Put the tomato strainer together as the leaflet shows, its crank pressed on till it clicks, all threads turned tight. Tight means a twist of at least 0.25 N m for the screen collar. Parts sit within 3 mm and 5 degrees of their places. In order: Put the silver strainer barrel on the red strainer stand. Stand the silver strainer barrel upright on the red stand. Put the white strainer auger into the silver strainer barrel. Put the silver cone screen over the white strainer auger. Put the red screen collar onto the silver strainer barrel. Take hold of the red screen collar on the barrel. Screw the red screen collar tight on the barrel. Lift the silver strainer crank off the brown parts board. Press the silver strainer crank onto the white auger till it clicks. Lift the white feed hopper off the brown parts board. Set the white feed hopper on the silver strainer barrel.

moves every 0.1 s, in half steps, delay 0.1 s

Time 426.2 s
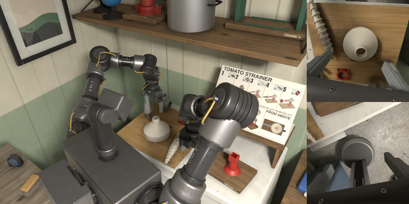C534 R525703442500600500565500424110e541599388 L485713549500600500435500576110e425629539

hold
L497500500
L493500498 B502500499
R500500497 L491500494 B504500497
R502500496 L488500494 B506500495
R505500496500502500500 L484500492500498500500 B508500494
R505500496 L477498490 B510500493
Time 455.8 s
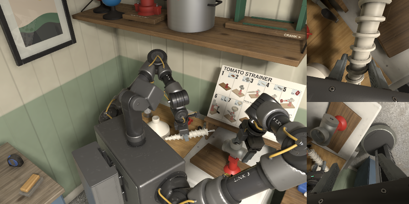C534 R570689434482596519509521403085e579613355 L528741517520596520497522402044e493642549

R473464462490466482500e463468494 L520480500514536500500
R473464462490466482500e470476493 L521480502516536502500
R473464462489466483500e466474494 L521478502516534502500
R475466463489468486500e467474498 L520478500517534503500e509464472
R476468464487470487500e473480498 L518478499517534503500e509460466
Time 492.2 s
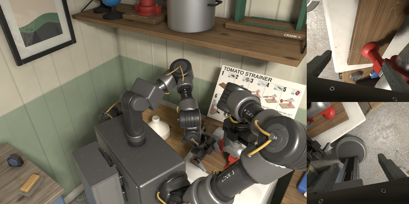C534 R561675418500600500555500416085e562599352 L551734464542591502567467567110e520640515

L515410521477500522500
L534420537477502525500
L553440551476502524500
L565464560476502524500
L566492564476500524500
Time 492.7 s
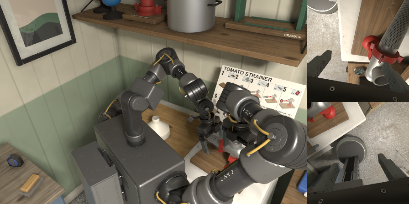C534 R560674418500600500555500416085e562599352 L556713471524596483571494570110e506634532

L560512559477500522500e513530507
L546532544480500520500
L527540524484500515500
L506540503490500510500
L489528489496500504500
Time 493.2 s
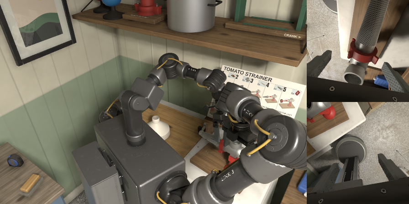C534 R560674418500600500555500416085e562599352 L569716484504593464570522567110e509643535

L480504480504500496500
L476484479513498487500
L475476477516498485500
L472480474516500485500
L469488471516500485500
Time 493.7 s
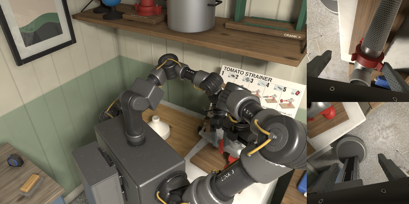C534 R560674418500600500555500416085e563599352 L565717479510595469571515569110e507643537

L468496470516500485500
L469506469514500486500
L469512469513500485500
L471520470514500486500e513486473
L472530471514500486500e520488463
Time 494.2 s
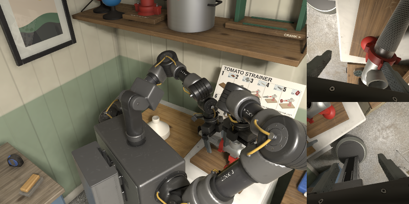C534 R560674418500600500555500416085e563599352 L557717472524596483571495570110e507638534

L476540476516500485500
L480548480516500485500
L490552487514500486500e536508451
L496556493514500486500e536510448
L503558500516500485500e539520448
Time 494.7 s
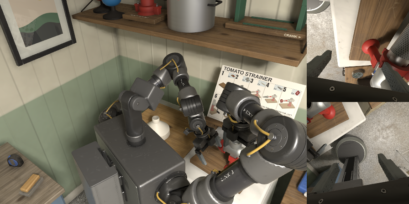C534 R560674418500600500555500416085e562599352 L552728466537593496569475568110e515637522

L507556504514500486500e537530455
L506536506509500492500
hold
hold
hold
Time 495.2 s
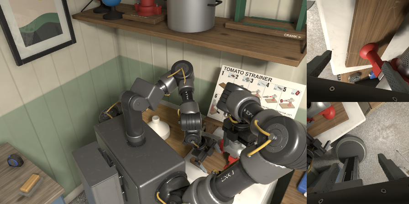C534 R560674418500600500555500416085e562599352 L553738466546589505566462565110e522642513

hold
L487478487494498506500
L478452477489498511500
L483424486484500515500
L496410501480500520500
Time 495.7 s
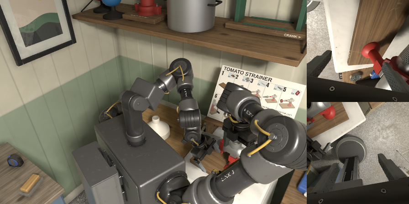C534 R561674418500600500555500416085e562599352 L551734464542591502567468567110e519639514

L515410521477500522500
L534420537476502524500
L553440554476502524500e456502560
L563464561476502524500
L566490561477500522500
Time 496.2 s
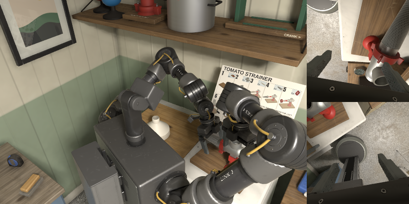C534 R560674418500600500555500416085e562599352 L554714469526595485571492570110e505633532

L562512557477500522500
L546532544480500520500
L528542526483500517500
L507540504489500511500
L489530489
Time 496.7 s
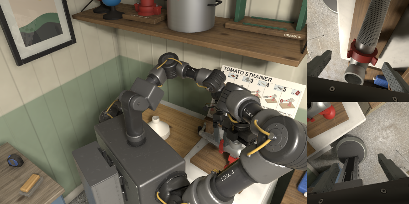C534 R560674418500600500555500416085e562599352 L569717483505593464570523568110e509643535

L479506481506500494500
L476482479513500487500
L475474477516500485500
L472480474516498485500e484466496
L471488470516498485500
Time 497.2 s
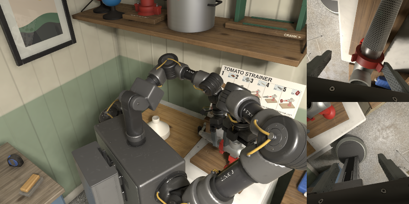C534 R560674418500600500555500416085e562599352 L565717479509595469571515569110e507642536

L469496469516500485500
L469504469514500486500
L468512470513500485500
L469522471516500485500
L472532471516500485500
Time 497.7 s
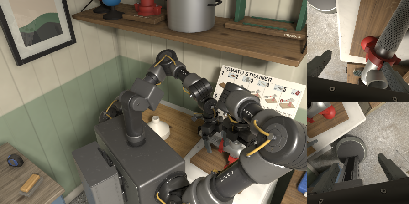C534 R560674418500600500555500416085e562599352 L557717472523596482571496570110e507637533

L478540474514500486500
L482546479514500486500
L489554486514500486500e537510449
L496556496514500486500
L501558501516500485500
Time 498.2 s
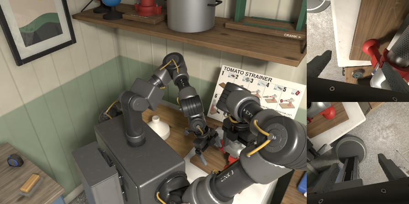C534 R560674418500600500555500416085e562599352 L552728466537593496569476569110e515637522

L506550503513500487500
L494512494503500497500
L482466484491500508500
L483426489484500515500
L494408500481500518500
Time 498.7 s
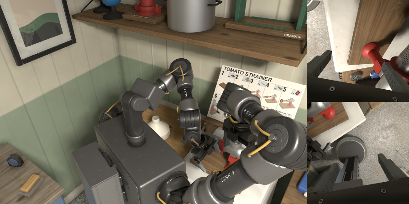C534 R561675418500600500555500416085e562599352 L551734464542591502567468567110e519639515

L515408521479500521500
L534420537477502525500e441484572
L553442554476502527500e457504562
L563464561476502524500e478520544
L564492563476500524500e498532527
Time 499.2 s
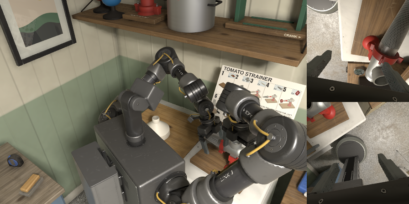C534 R560674418500600500555500416085e562599352 L556713471523596484571495570110e505633532

L562510557477500522500
L546530544480500520500
L528542526483500517500
L507540504489500511500
L490530487
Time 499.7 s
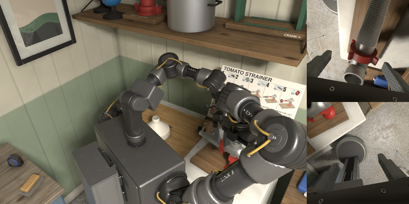C534 R560674418500600500555500416085e562599352 L569715483506594466570521568110e509643535

L479506479506500494500
L476484479513500487500
L475474477516500485500
L472480474514498486500
L471488473513498485500
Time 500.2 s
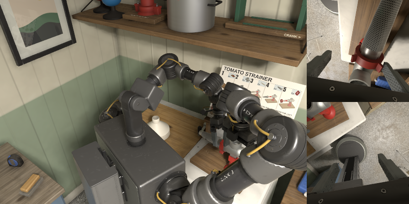C534 R560674418500600500555500416085e562599352 L565717479509595469571516569110e507642536

L469496471513500485500
L469504471514500486500
L469510469514500486500e507478476
L469518469516500485500
L472528471514500486500
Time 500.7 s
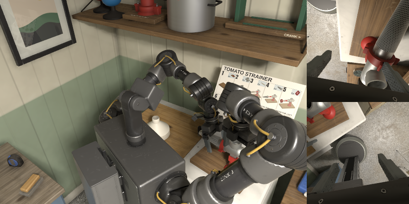C534 R560674418500600500555500416085e562599352 L558717472523596482571497570110e507637533

L476536476514500486500
L480544480514500486500
L489550486514500486500
L493552490514500486500
L497540494510500490500
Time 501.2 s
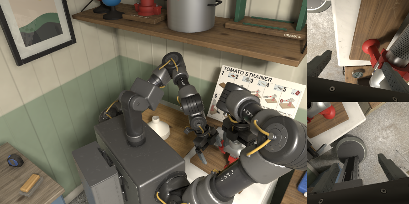C534 R560674418500600500555500416085e562599352 L552727466536593495569477569110e514637523

L499524499506500494500
L501518501504500496500
L503520503504500496500
L503520503504500496500
L503522503504500499500
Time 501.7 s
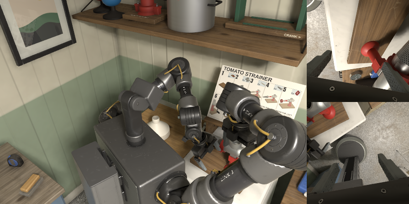C534 R560674418500600500555500416085e562599352 L552734466543590502566467567110e519640516

L503520503501500501500
hold
hold
hold
L496492496490500513500e484492527
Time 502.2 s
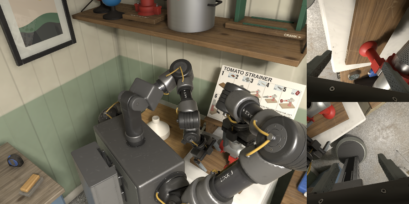C534 R560674418500600501555500416085e562599352 L552735466547588505565462566110e521641513

L486470491486500517500
L477442494487500513500
L469428503494504506460
L472436520504514501460
L481458538511526500460
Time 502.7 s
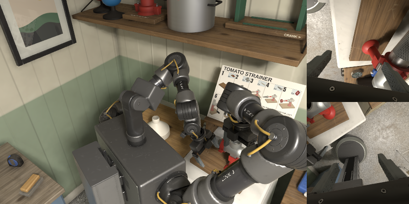C534 R561675419500600500555500416085e562599352 L549727465540592499568471568110e514633519

L492480552514534500460
L498496558514536500473
L499502557514536500500
L499500557517536500500
L498498555517536500500
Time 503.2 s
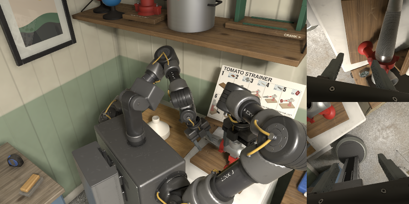C534 R561674419500600500555500416085e562599352 L546720478540592498584464541060e504631532

L500500554516536499500e461510546
L500500554516536499500
L499500557517536497500
L499500557517536497500
L499500557516536499500
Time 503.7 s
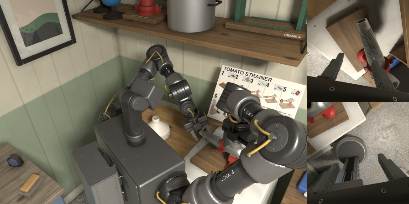C534 R560674418500600500555500416085e563599352 L545720492540592498591460506060e494635545

L500498554516536499500
L500500554516536499500
L500500554517534500500
L499500557517534500500
L498500555517536497500
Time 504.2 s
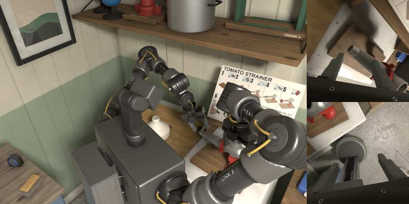C534 R560674418500600500555500416085e563599352 L545719507540591498587461471060e482640555

L500500554517536497500
L500502554517536497500e462512521
L500506551516536499500e464510518
L500512548516536499500
L500516545516536499500
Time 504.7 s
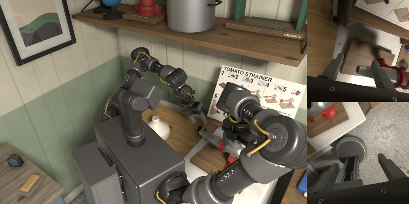C534 R560674418500600500555500416085e562599352 L545720521541591498571466439060e472644562

L500520545518536499500
L500524542518536499500
L500528540516536499500
L500532537516536499500
L500538534517536497500
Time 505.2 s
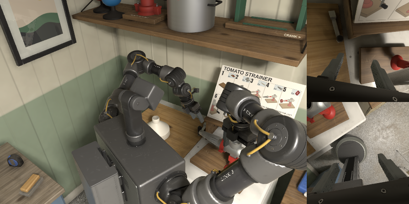C534 R560674418500600500555500416085e563599352 L545726532541591498547477415060e466650566

L500542531517536497500
L498544533516536499500
L500544531516534499500
L500544528517534497500e496520504
L500540525516532499500e496518504
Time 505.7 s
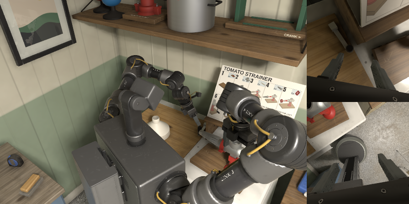C534 R560674418500600500555500416085e563599352 L545737541542591498516490402060e463658569

L500530520513524499500e496516504
L500522514508518500500
L500510508
L500504503501502499500
hold
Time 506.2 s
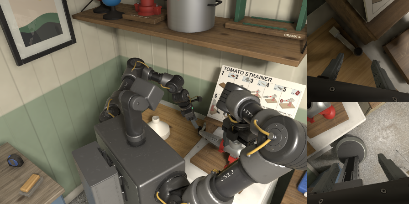C534 R560674418500600500555500416085e562599352 L545744546542591498496500400060e462661569

hold
hold
hold
L508516500
L517536500500502500500
L521548499
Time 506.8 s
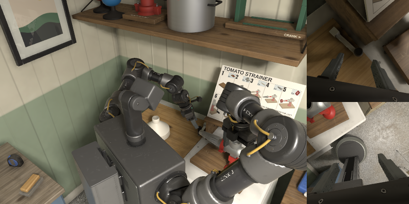C534 R560674418500600500555500416085e562599352 L546745546543590498496500400060e463662570

L521546499
L520542500
L516534499500500500500
L510520499
hold
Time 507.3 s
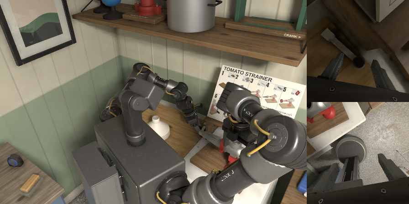C534 R560674418500600500555500416085e562599352 L551757546542591498495500400060e469669569

L500500500
L499498499500500500460
L500498500500500500460
L500500500500500500460
L500500500500500500460
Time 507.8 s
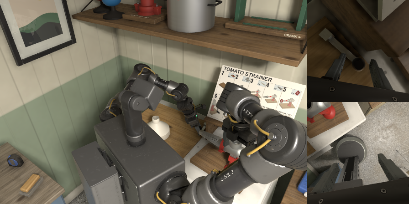C534 R560674418500600500555500416085e562599352 L551758546542591498495500400045e470670569

L500500500500500500462
hold
hold
hold
R501500507500508500470e511506509 L499478499
R504502516500518503500e524514519 L497454497501498499500
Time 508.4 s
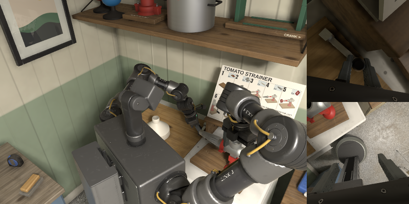C534 R560674418500600500554500416085e562599352 L551758546542591498495500400023e470670569

R505502526501528504500e524512524 L493436490503492494500
R505502531501534504500 L487432481504486493500
R504502535501538504500 L483430477504486490500e483452497
R504502535503538506500 L482434476506486489500e489456494
R508502537503538506500 L482434470507488490500e493456493
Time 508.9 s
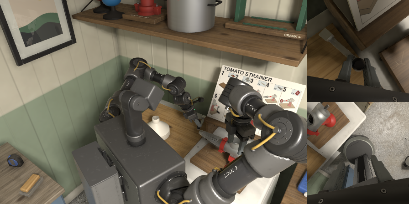C534 R562675426497600501528502404055e567601358 L548741542547588505505503400023e466661568

R510504535501538504500 L485436467509492492500e504454487
R510504535500540506500 L486438463510496493500
R507502535500540506500 L488442459511498494500
R505502537500540506500 L489442455513502496500
R507502535500538506500 L489446452514506500500
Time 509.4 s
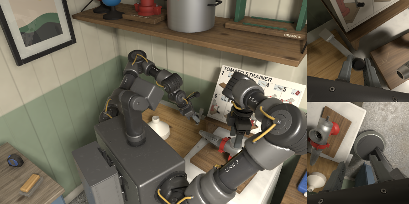C534 R564676436492600504492503400055e570603367 L544725533553583515511511401023e467648565

R507504535500538508500 L491448448516512502500
R508502537500538508500 L493450445517514503500
R508502537499538507500e503504528 L493456442518518504500e542428440
R507502535497538506500e497500528 L493458439521520507500e542424431
R505502534499538507500e503506528 L491460436520520509500e536416417
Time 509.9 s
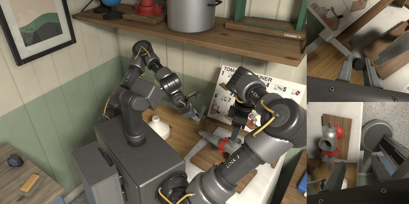C534 R566676446487599506458500409055e573605375 L542712518554582521498526403023e477631553

R507502535499538507500 L491464436518516507500e532418410
R507502535499538507500 L491468436518514507500e532428407
R504504535496538507500 L491472433517512509500e532442407
R501504535496538507500 L488476433514508509500e531448403
R498504535496538507500 L485480433513504507500e525452397
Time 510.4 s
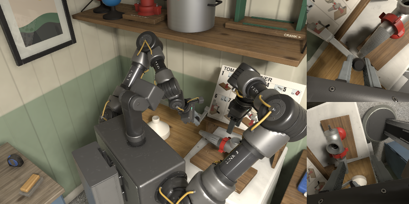C534 R567677455483598508429493429055e574608383 L540703501551582528483541410023e486612530

R494502534497536508500 L482484433514500506500e525458391
R490502532496538510500 L482486431514496506500e522464386
R488502531494538508500 L482490431513494507500e519470386
R487504530494538508500 L481494432511492506500
R483504531494538508500 L479496433511490506500
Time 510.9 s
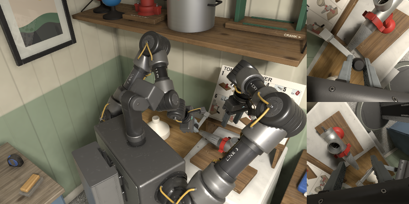C534 R565678464478597510411484458055e576611391 L535700483545581538482550415023e492601501

R480504531494538508500 L479496433510490504500
R479504530494536508500 L482496442508492506500
R476502529494538508500 L486496455507494504500
R474504531493538510500 L493498476
R474504531493536510500
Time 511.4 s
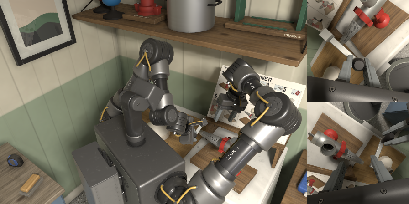C534 R560679472475596512403475492055e577615398 L531699469539579548486556419023e494599476

R474504531493536510500 L499500501
R474504531493536510500
R474504528491536511500e498512521
R476502527491536511500e496510521
R476504527491536511500
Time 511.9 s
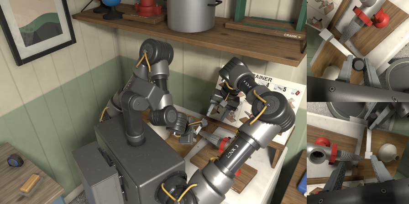C534 R553680479470594514409467526055e578619404 L531699469539579548486556418023e494599475

R479504527493534510500
R483502522493526507500
R489502514494516506500
R491500506499508504500
hold
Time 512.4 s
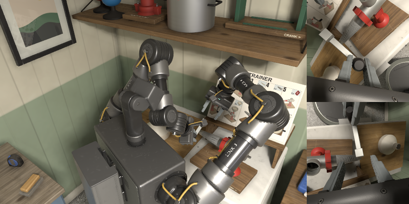C534 R549681485467593516420464548055e577623410 L531699469539579548486556418023e493599475

hold
hold
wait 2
R499500501
hold
hold
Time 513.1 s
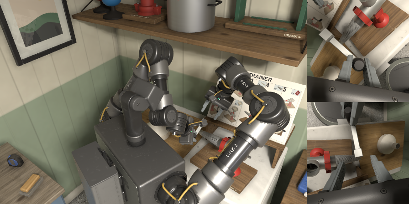C534 R548681485466593516421463549055e578623410 L531699469539579548486556418023e493599475

hold
R494518506
R487538510
R483550511499500501500
R483548511
R483544508
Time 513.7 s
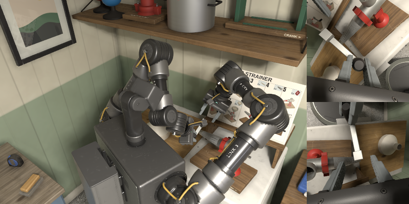C534 R547686486466593516421463549055e579627412 L531699469539579548486556418023e493599475

R486534506
R490520501
hold
R500500500
R500498500500500500460
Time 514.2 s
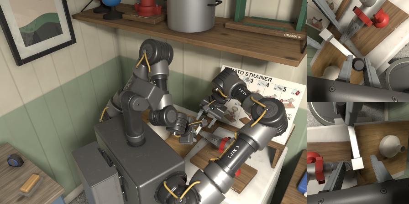C534 R543695488466593516421463549055e581632415 L531699469539579548486556418023e493599475

R500498500500500500460
R500500500500500500460
R500500500500500500460
R500500500500500500468
hold
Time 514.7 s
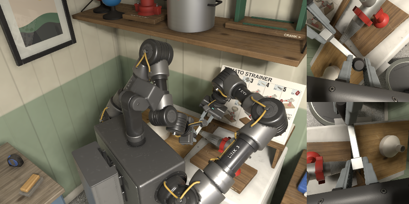C534 R543695488466593516421463549022e581632415 L531699469539579548486556418023e493599475

hold
hold
L500500500500500500537
hold
hold
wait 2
